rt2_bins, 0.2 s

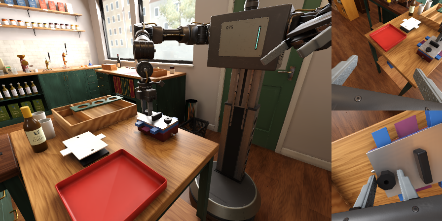R 562 -257 91, 0 0 -100, 12 99 0, 41. L 533 231 360, 64 -50 -58, -72 -66 -22, 110. Camera 1011 280 382, -68 -62 -38, -67 74 -2

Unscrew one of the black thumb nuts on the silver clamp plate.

0 128 128 129 128 128 130 254 128 128 128 128 128 128 0
